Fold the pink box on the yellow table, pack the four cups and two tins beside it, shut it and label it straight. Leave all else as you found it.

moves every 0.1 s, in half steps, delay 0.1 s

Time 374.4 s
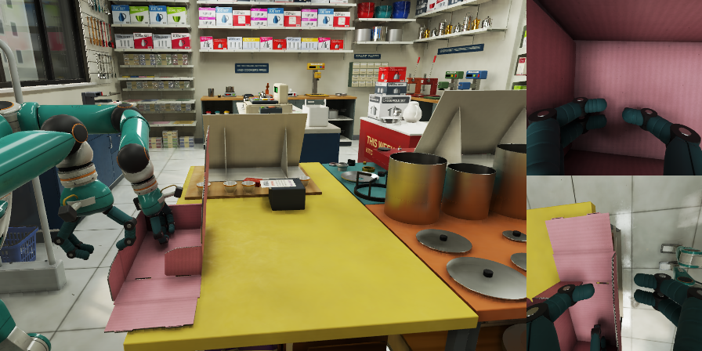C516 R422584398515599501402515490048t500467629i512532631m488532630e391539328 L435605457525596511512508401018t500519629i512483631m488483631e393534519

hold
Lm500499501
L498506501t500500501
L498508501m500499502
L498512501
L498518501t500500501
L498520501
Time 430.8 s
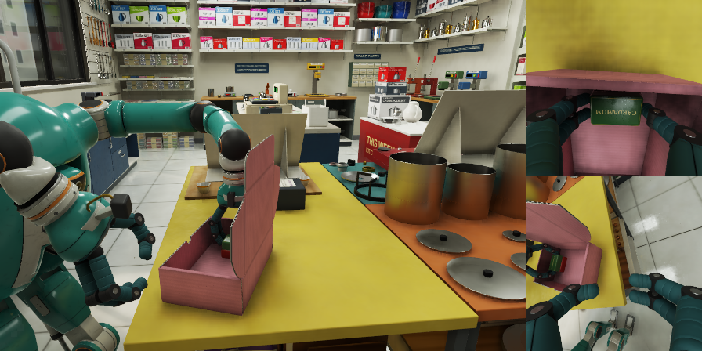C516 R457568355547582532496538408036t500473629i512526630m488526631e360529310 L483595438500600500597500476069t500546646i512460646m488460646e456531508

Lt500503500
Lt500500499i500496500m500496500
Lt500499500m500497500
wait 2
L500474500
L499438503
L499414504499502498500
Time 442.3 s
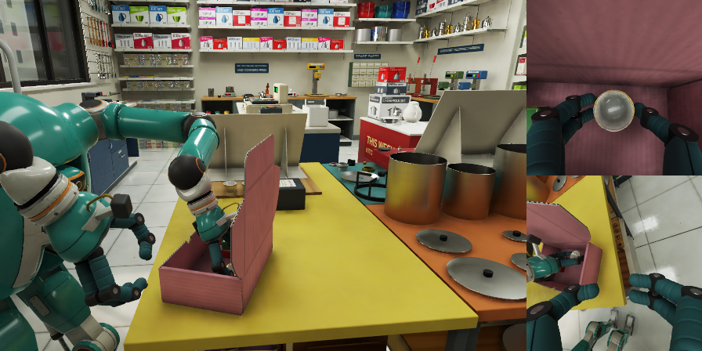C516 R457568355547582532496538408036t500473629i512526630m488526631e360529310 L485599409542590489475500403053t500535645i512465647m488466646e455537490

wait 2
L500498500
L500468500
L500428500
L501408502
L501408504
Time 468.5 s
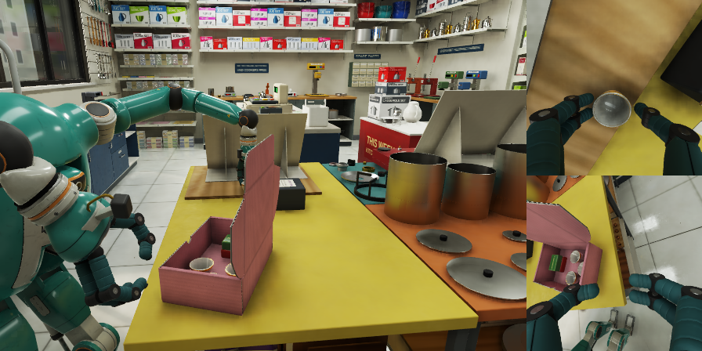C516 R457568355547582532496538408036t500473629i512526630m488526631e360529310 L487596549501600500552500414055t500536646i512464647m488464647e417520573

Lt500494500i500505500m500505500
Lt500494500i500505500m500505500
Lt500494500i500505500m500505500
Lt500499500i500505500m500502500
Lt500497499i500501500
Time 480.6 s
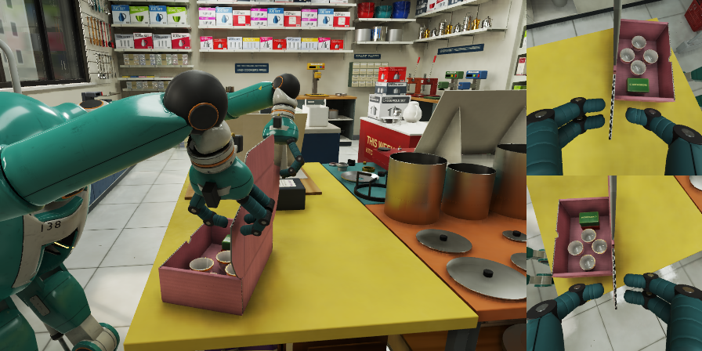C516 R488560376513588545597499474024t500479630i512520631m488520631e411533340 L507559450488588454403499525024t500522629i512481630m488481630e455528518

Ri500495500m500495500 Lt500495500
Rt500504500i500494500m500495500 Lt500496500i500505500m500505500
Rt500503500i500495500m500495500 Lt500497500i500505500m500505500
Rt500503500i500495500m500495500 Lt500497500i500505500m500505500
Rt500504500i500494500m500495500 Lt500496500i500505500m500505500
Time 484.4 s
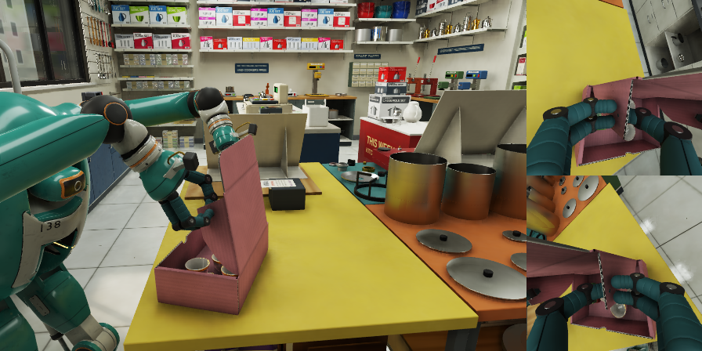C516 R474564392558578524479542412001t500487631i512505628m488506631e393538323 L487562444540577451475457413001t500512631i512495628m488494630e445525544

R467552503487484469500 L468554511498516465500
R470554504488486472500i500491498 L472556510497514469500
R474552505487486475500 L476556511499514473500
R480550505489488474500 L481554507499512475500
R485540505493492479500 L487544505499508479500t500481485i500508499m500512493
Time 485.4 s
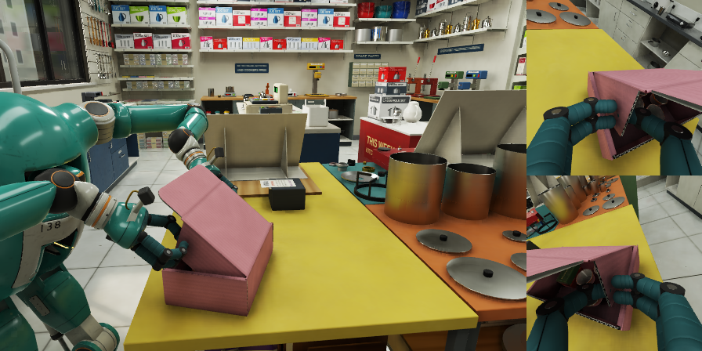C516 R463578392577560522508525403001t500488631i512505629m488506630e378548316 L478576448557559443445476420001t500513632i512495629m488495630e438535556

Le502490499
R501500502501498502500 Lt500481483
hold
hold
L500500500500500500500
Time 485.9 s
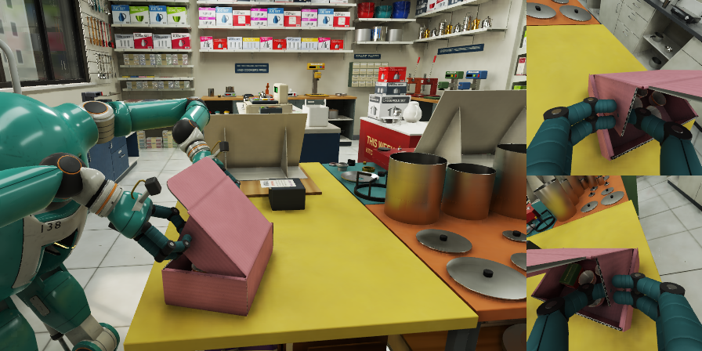C516 R464576391574563522507525403000t500488631i512505630m488506630e380545316 L479574448555562444446475419001t500512631i512495629m488495630e439531555

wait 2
Rt500519483
Rt500515489i500494499m500491495 Lt500485488i500506499m500509495
Rt500505497i500498500m500497499 Lt500494497i500502500m500503499
Rt500499500i500501500m500501500 Lt500501500i500499500m500499500
Rt500498500i500502500m500502500 Lt500502500i500498500m500498500
Rt500497499i500503500m500504500 Lt500503499i500497500m500496500
Rt500496499i500504500m500505500 Lt500504499i500496500m500495500
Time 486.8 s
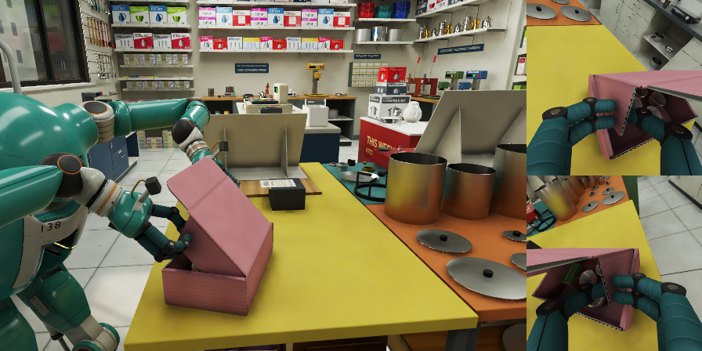C516 R464576392574563523508525404003t500486632i512506630m488507630e380545316 L478574448555562444447475419003t500514632i512494630m488494630e439531555

Rt500494499i500510501m500511500 Lt500506498i500491500m500490500
Rt500496499i500510501m500508500 Lt500503498i500490500
Rt500499499i500510501 Li500492501
Ri500505500 Li500497501
Rt500501499i500501500 Lt500499500
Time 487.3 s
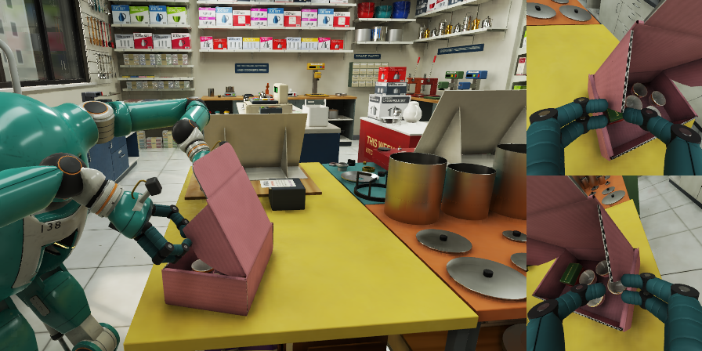C516 R464576392574563523508526404019t500481630i512517631m488517631e380545316 L479574448555562444446475419018t500519630i512483630m488484630e439531555

Ri500498500
hold
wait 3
R498498501 L498498501
R485484505 L484486504501502502500
R471470508 L471472508
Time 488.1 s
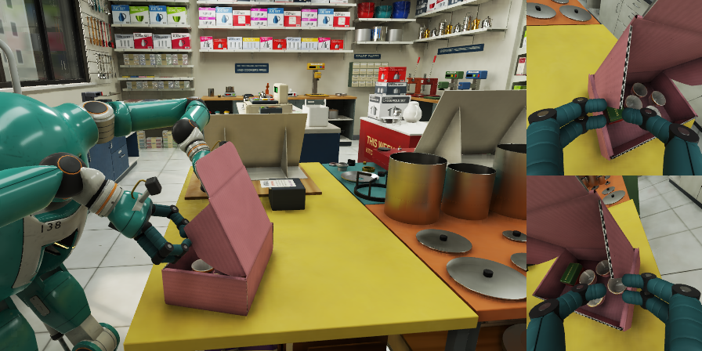C516 R464575392574564523508526404018t500482629i512517631m488517631e380545316 L478573448554563444446475420018t500518630i512483630m488483630e439531555

R463462503 L465466515
R462466490 L471468527
R467478456 L492478554
R471490432 L507488574
R483494451 L506496553
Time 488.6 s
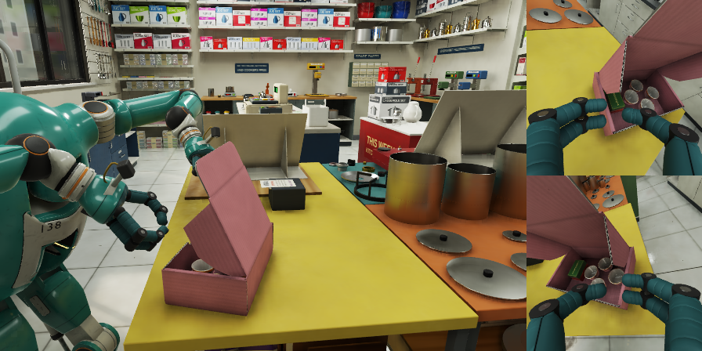C516 R455567386574563523508526404018t500482629i512517631m488517631e372536313 L473566458554563444446475420018t500518630i512483630m488483630e431524562

R495498485 L502498518
hold
hold
hold
hold
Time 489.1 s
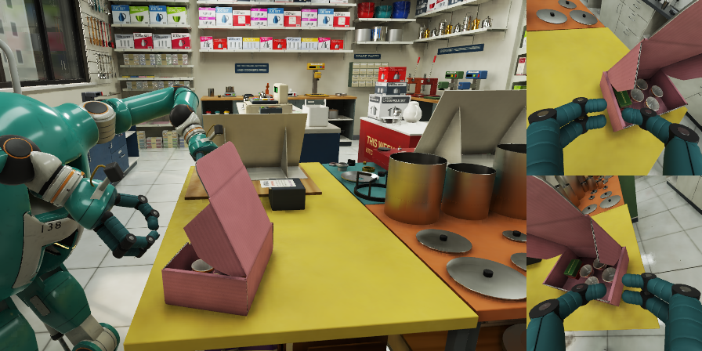C516 R453567382574564523508526404018t500482629i512517631m488517631e364531310 L473566462554563444446475420018t500518630i512483630m488483630e425520567

R502484499488488502500t500496500i500504500m500504500 L534504505499502520500t500506500i500494500m500494500
R504468501473478503500 L568508512497504539500
R507462502467476503500 L581506513495504544500
R505462502465474504500 L583506513493504545500
R505458502465472504500 L583506513493504547500
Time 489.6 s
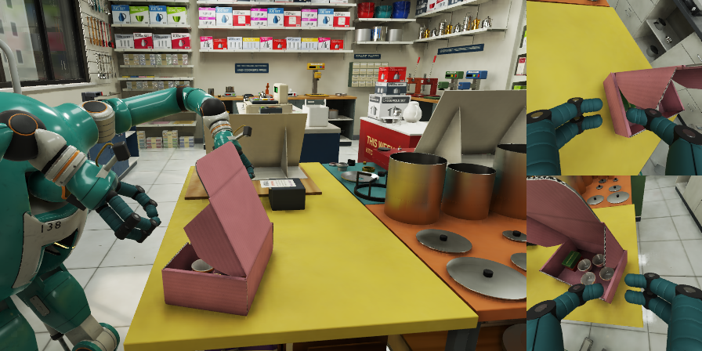C516 R454560382569570521523507403026t500478629i512521631m488521631e367528311 L487567464534574441453459422029t500524630i512478631m488478630e428521564

R505458502465472504500 L581510507493504547500
R505458502463472505500 L578522491496504542500
R505456502463470503500 L575536479498502535500
R505454502461468503500 L567550461499500526500
R505448502455466505500 L554562444502498516500
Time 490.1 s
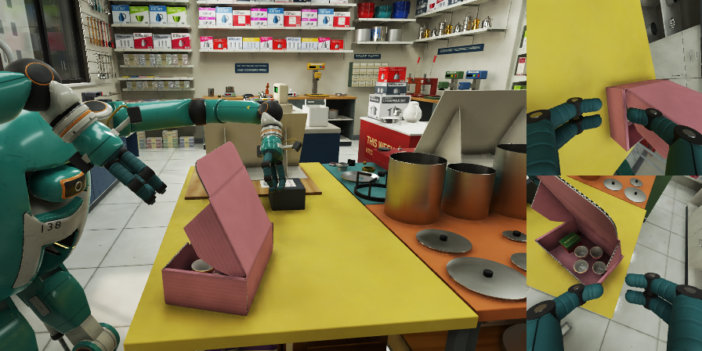C516 R455548383560578514549477416026t500478629i512521631m488521631e377523315 L508573462501577437470440426030t500524630i512477631m488477630e445531545

R508444504453464504500e550460533 L541564430504498511500
R508444504453462504500 L528558424505498509500
R506446506453462504500 L510544420503498508500
R507446513451462505500 L494528417502498506500
R515460537456468503500 L484522419504498505500
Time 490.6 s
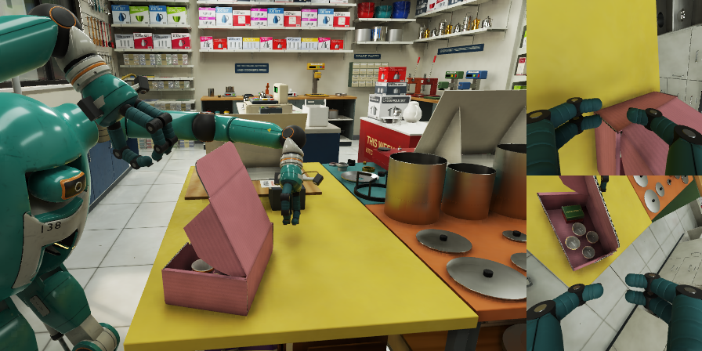C516 R457533384554584498575451456026t500478629i512521631m488521631e390513324 L514588441491578438477438425030t500524630i512477631m488477630e455540518

R527474569465474502500e568462571 L479520418501500504500
R536494593477484500500e564458579 L481520418501500504500
R538512607490494497500e561470582 L482520419502498506500
R538522612499498496500 L479520416502498506500
R538524612501500496500 L479518416502500506500
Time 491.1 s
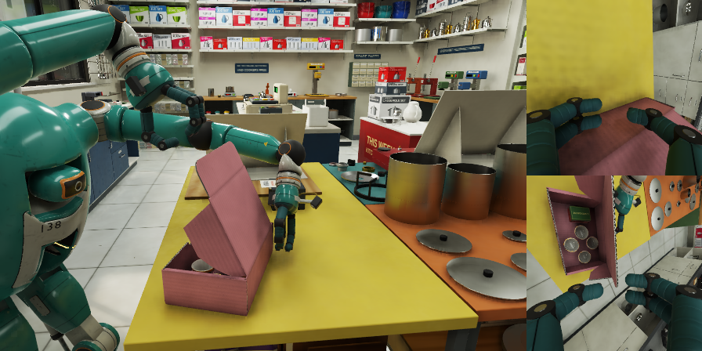C516 R466530406554583487581444482026t500478629i512521631m488521631e407503344 L509593418487579440481439423030t500524630i512477631m488477630e456542499

R526518578 L474516433
R509506531 L469512454501500502500
R499500504 L476506475
hold
hold
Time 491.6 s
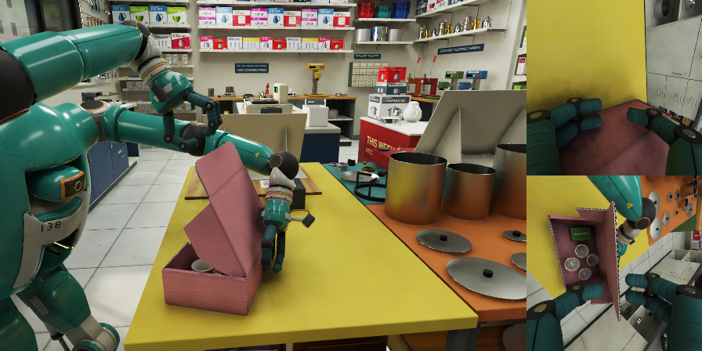C516 R470533419556582487580443482026t500478629i512521631m488521631e416503358 L502597405485579441483439423030t500524630i512477631m488477630e454544488

L501502502499500503500
hold
L499500498500500500500
Rt500503500i500498500m500498500
R509512497i500498499m500499499
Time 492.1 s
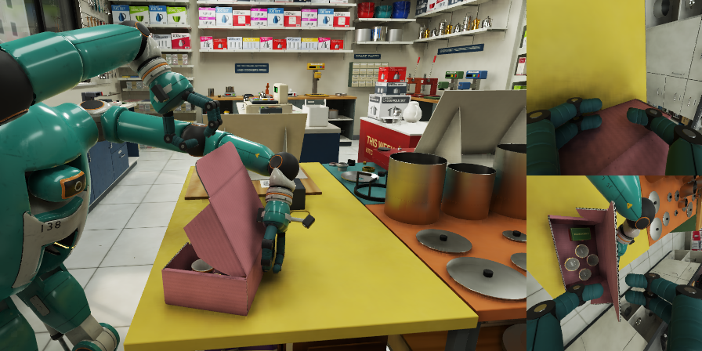C516 R470533419556582488580443482026t500478629i512521631m488521631e416503357 L502597405485579440483439423030t500524630i512477631m488477630e454544487

R523530494t500502500i500499500m500499500
R529538492501498502500t500502499i500498499m500499499 L500500500
R527536492t500504498i500496499m500497499
R523532494t500507497i500494498m500494498
R520528497t500499501i500500501m500500501
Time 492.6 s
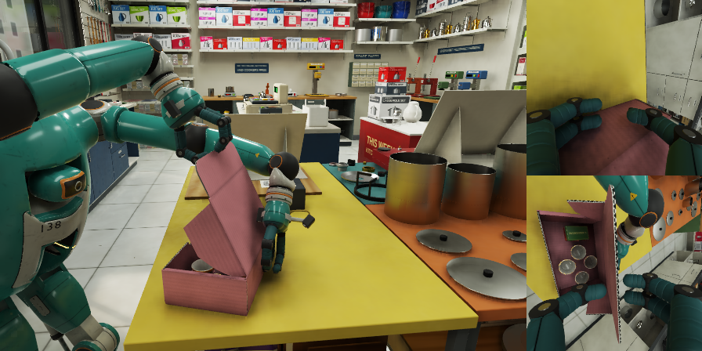C516 R476542417555583488581444482018t500483628i512518630m488518630e417507356 L502597405485579441483439423030t500524630i512477631m488477630e454544488

R514520497i500501501m500501501
hold
hold
hold
hold
Rt500502500i500498500m500499500
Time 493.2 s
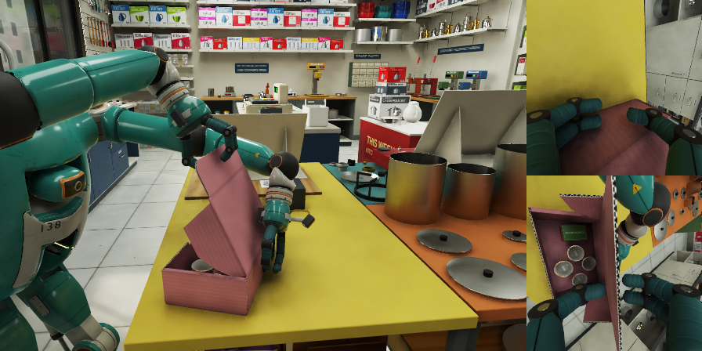C516 R478545417555582488581443483020t500481629i512518631m488518630e418510356 L502597405485579441483439423030t500524630i512477631m488477630e454544488

Rt500506500i500495500m500495500
hold
Ri500495500m500495500
Rt500503500i500495500m500495500
Rt500503500i500495500m500495500
Rt500503500i500495500m500495500
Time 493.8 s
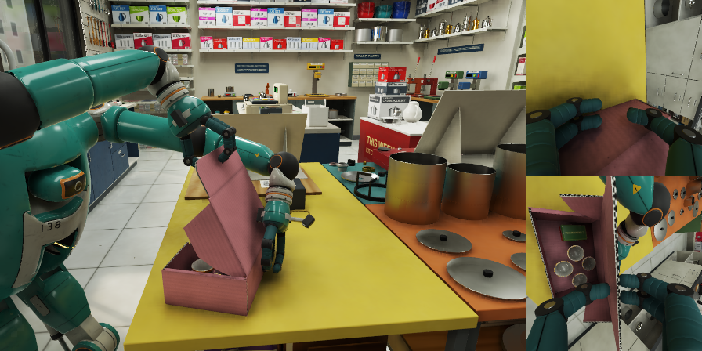C516 R478545417555582488581443483008t500487630i512512631m488513630e418510356 L502597405485579441483439423030t500524630i512477631m488477630e454544488

Rt500504500i500495500m500495500
Rt500504500i500499500m500495500
Rt500502500i500501500m500498500
Rt500503497i500496497m500497498
Rt500508493i500491494m500493495
Rt500513489i500486492m500488492
Ri500488493
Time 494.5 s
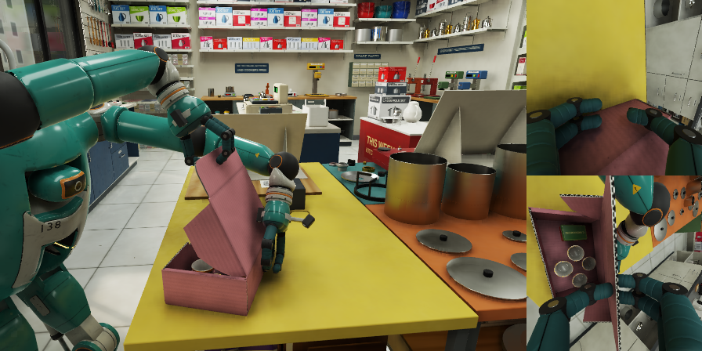C516 R478545417555582488581443483000t500491629i512507630m488507630e418510356 L502597405485579441483439423030t500524630i512477631m488477630e454544488

Rt500514490i500487493
hold
Rm500489493
Ri500488493
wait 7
R496502501497500491500
R491506503493502475500
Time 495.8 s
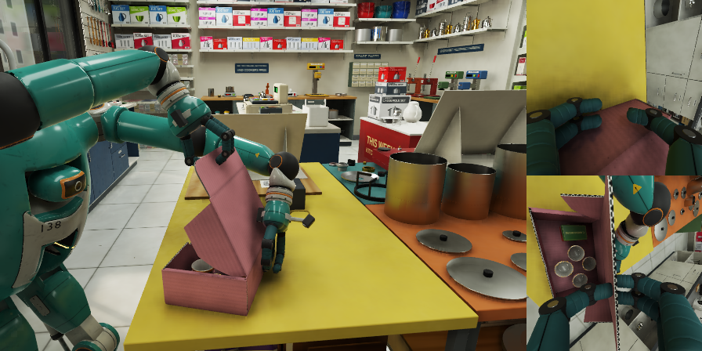C516 R478545417556582488580443482000t500491629i512506630m488506630e418510356 L502597405485579441483439423030t500524630i512477631m488477630e454544488

R487508505492502467500
R485510505492500467500
R487512505492500467500
R486514503492500465500
R484518504492500465500
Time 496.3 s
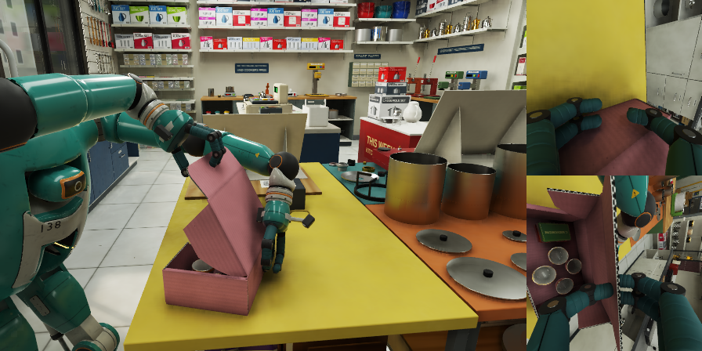C516 R475547418578560483559420487000t500491629i512507631m488507630e417511354 L502597405485579441483439423030t500524630i512477631m488477630e454544487

R484520504492500467500e508510510
R486528503492500467500e509500520
R486540503492502467500e514498533
R491550503493502469500e519506540
R496556501492500471500e520514544
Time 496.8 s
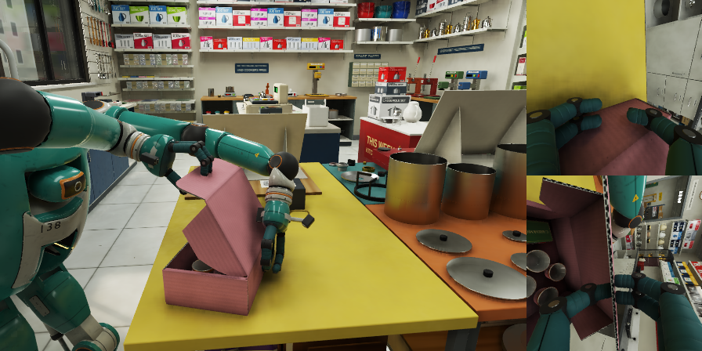C516 R471552419593530479530405493000t500492629i512507630m488507630e420512358 L502596405485579441483439423030t500524630i512477631m488477630e454544488

R506562500492500473500e521504558
R516562498492502473500e520474584
R518544498496500482500e511470577
R512524498498500494500t500517484e504484535 Lm500500501
hold
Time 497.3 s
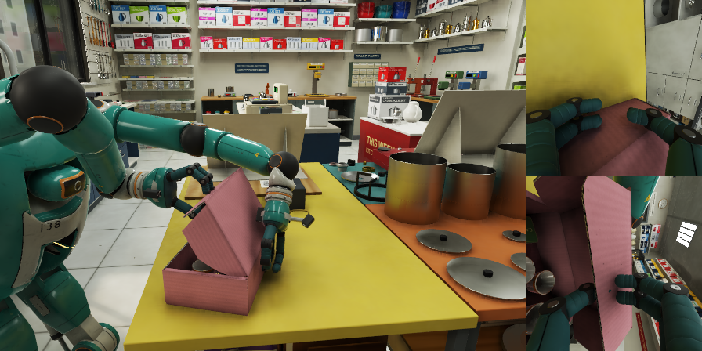C516 R473561418598504479504400498004t500488633i512509630m488509630e424508375 L502597405485579441483439423030t500524630i512477631m488477630e454544487

hold
R502502499500500500500
Rt500518483i500486495m500486494
hold
hold
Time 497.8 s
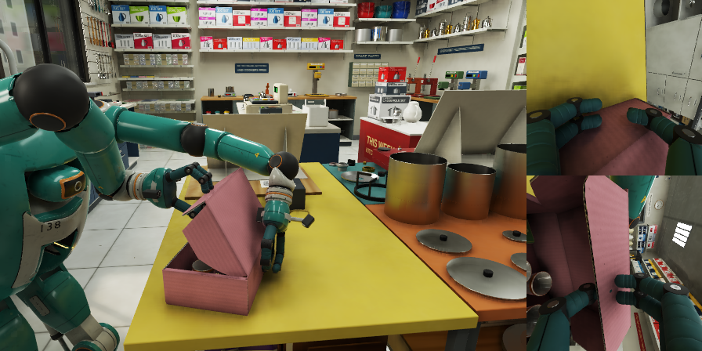C516 R473560418598502479502400499003t500489632i512509630m488509629e424508377 L502597405485579441483439423030t500524630i512477631m488477631e454544487

R506508500
R502502499500500500500
Lm500500499
hold
hold
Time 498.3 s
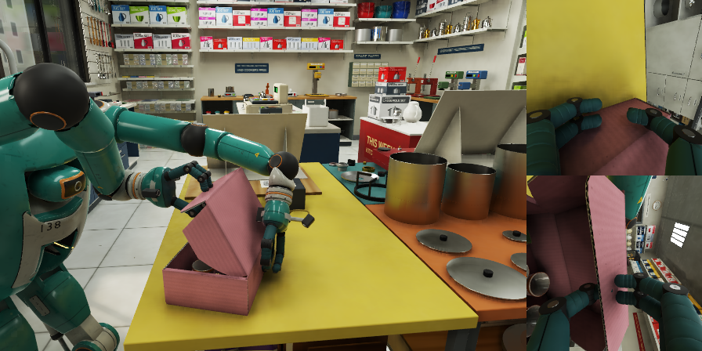C516 R472559418598500479500400499002t500490631i512508630m488509630e424507377 L502597405485579441483439423030t500524630i512477631m488477631e454544487

Rt500516487i500488496m500488495
Rt500508494i500494498m500494498
Rt500499500i500499500m500499500
Rt500498500i500501500m500502500
Rt500497499i500503500m500503500
Rt500496499i500504500m500504500
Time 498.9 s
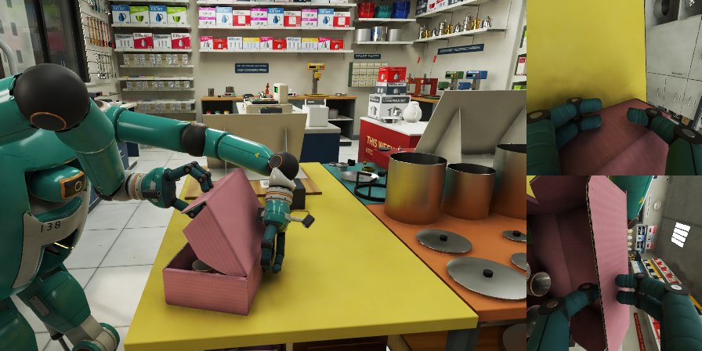C516 R472560418598501479501400498006t500488632i512510630m488510630e424508377 L502597405485579441483439423030t500524630i512477631m488477630e454544487

Rt500491499i500510500m500510500
Rt500484499i500515500m500519500 Lm500500501
Rt500484500i500522499m500519500
Rt500489500i500519498m500519499
Ri500514498m500507500
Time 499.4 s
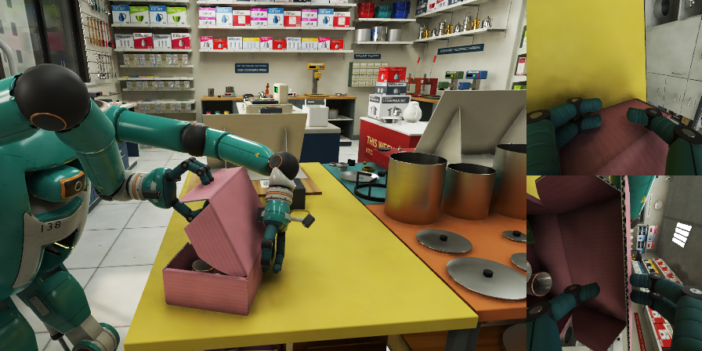C516 R473560418598502479502400498041t500471631i512530630m488530630e424508377 L502597405485579441483439423030t500524630i512477631m488477631e454544488

R502500499i500506499m500502500
R502500499501500502500i500496501m500498500
R500492500503502527500t500501499i500492502m500497501e485462482
R494480502507502549500m500496501e463420469
R484468504510500552500i500495501e453414457
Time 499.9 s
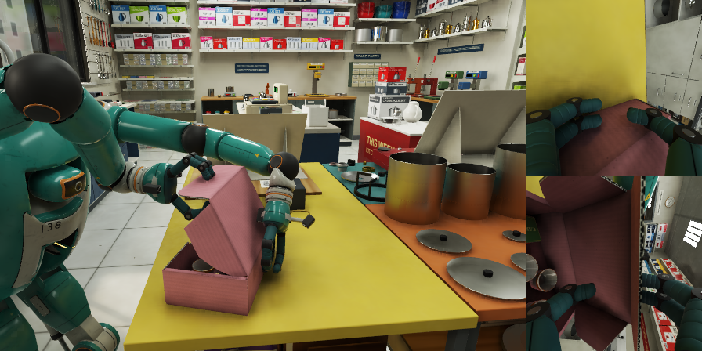C516 R473559418596515478515401497048t500469630i512534630m488535630e423504375 L502597405485579441483439423030t500524630i512477631m488477631e454544488

R479458506511500547500i500497500m500496500
R477454506510500539500e459454451
R474452505508500535500e463466456
R480446503507500538500 Lm500500499
R488432502508500542500
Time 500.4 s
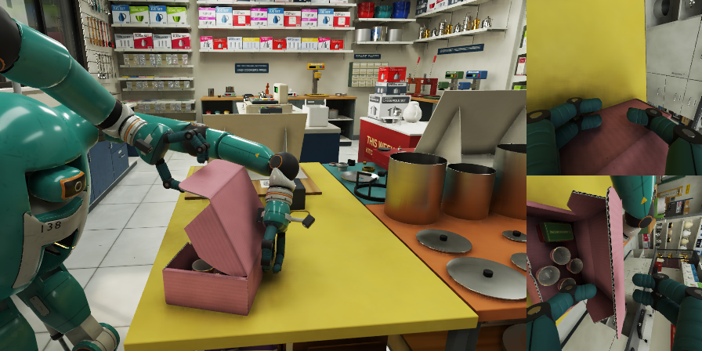C516 R466548420582554481552416488044t500469630i512530631m488530631e411488364 L502597405485579441483439423030t500524630i512477631m488477631e454544488

R498422501511500547500
R508420499510500552500
R526456495511498554500
R548508491513498555500
R563544486513500553500 Lm500500501
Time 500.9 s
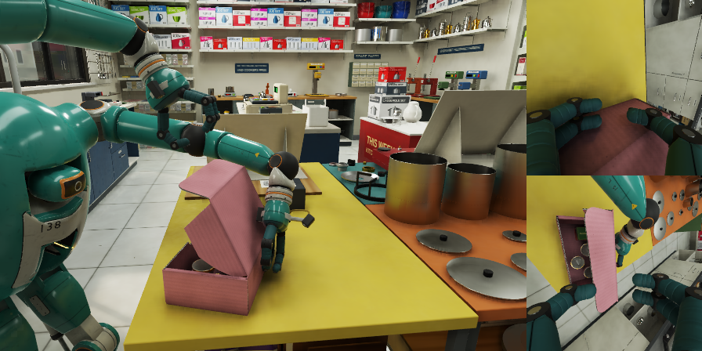C516 R469533419548587489585450481044t500469630i512530631m488530631e404482359 L502597405485579440483439423030t500524630i512477631m488477630e454544488

R565554485511500547500
R545540490508498533500
R518516496
hold
hold
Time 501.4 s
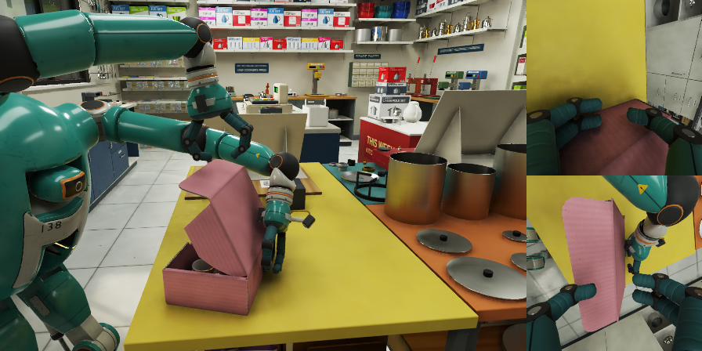C516 R479542417520598496596480479044t500469630i512530631m488530631e415493366 L502597405485579441483439423030t500524630i512477631m488477631e454544488

Lm500500499
R502502499
hold
R502500499498502501500
R504500499
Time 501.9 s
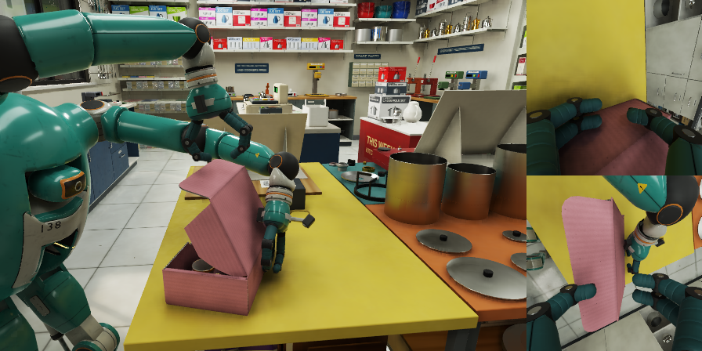C516 R479542417520598496596479479044t500469630i512530631m488530631e415493366 L502597405485579441483439423030t500524630i512477631m488477630e454544488

R503500501500500500500
hold
hold
R492526501501500508500
R484548504503500514500
R476550504501500510500e503512490
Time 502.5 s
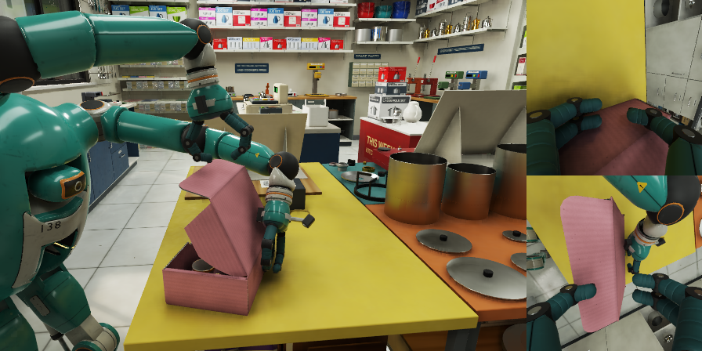C516 R479544417518598496596482479044t500469630i512530631m488530631e416494367 L502597405485579441483439423030t500524630i512477631m488477630e454544488

R470540506
R467538508501500496500
R469540507499500492500t500499500
R470542504496500484500
R470546506494500479500
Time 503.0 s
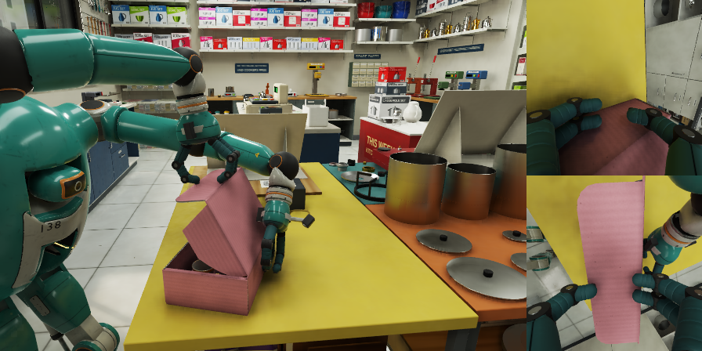C516 R471556419517598496596482479043t500470629i512530630m488530630e415496362 L502597405485579440483439423030t500524630i512477631m488477630e454544488

R478542504493500475500
R487530500494500472500
R491522499493500469500i500501501 Lm500500501
R492520501493500469500m500501502
R492518503493500469500i500501501
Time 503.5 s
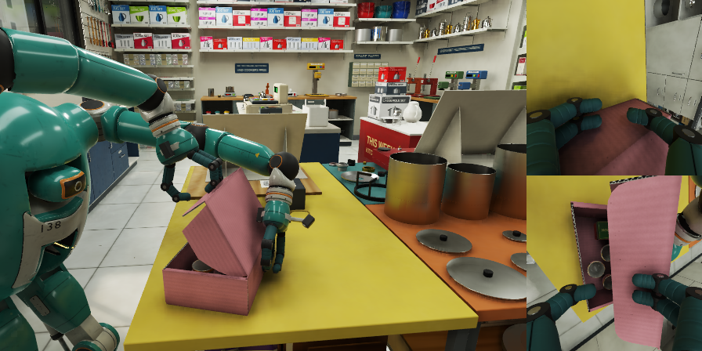C516 R466563420543590490588456481044t500469629i512530630m488530630e412494358 L502597405485579441483439423030t500524630i512477631m488477630e454544487

R494518502492500467500e504492516
R494520500492502467500i500500501
R496522499494502466500
R500530500492500467500m500499501
R504534499493500469500 Lm500500499
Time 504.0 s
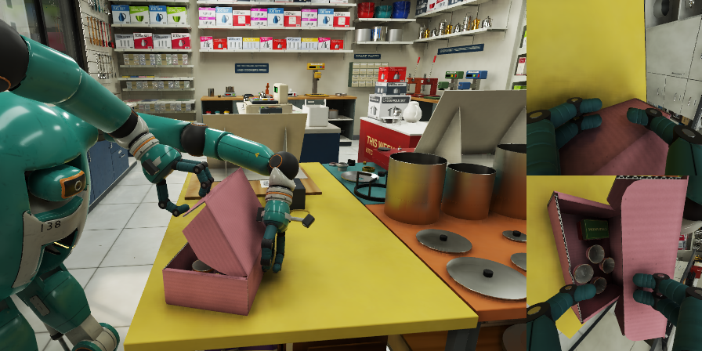C516 R464567420569571484569429485045t500469629i512531631m488531631e414494363 L502597405485579440483439423030t500524630i512477631m488477631e454544487

R504524501497500480500i500499500
R504510501m500498500
hold
Rm500498500
R502498499500500506500m500498500
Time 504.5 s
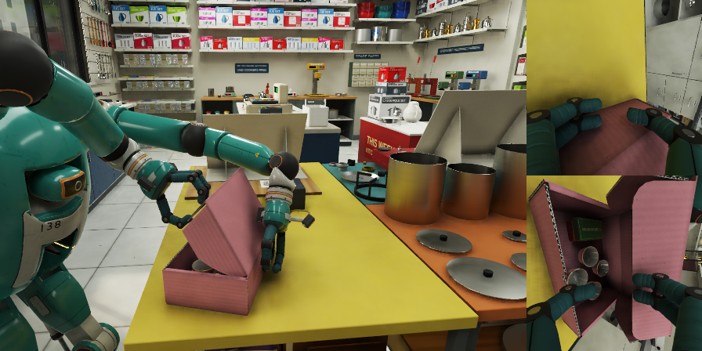C516 R465572420579559483557419487045t500469629i512530631m488531631e418498367 L502597405485579441483439423030t500524630i512477631m488477630e454544487

R493480498504500528500i500500499
R487458498509498550500m500498500
R489442498512498557500
R496434499513498553500
R506428500510498545500
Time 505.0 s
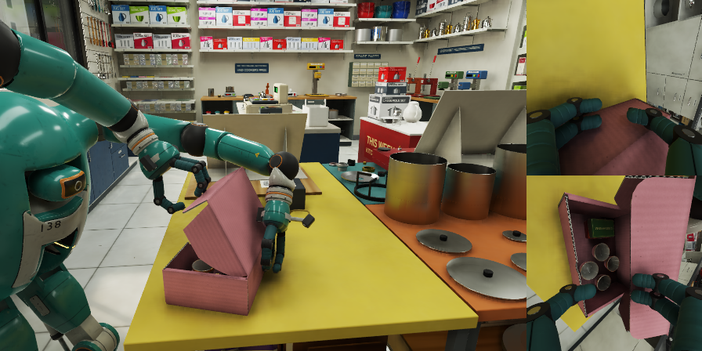C516 R462564420557581487579441484043t500469629i512530630m488528631e411491360 L502597405485579440483439423030t500524630i512477631m488477630e454544487

R516426498508500540500m500501500 Lm500500501
R528432496508500535500m500502500
R540448494507500531500
R555480489504500524500
R564504488504500516500e526522531
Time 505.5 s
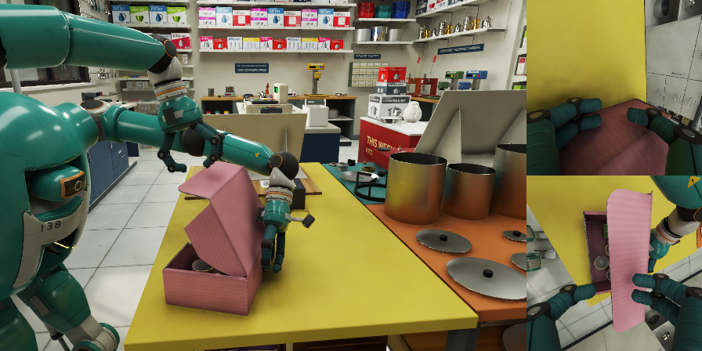C516 R467547419524597495595476480044t500469629i512530630m488529631e411489361 L502597405485579441483439423030t500524630i512477631m488477631e454544487

R542510492 Lm500500499
hold
hold
hold
R502502499
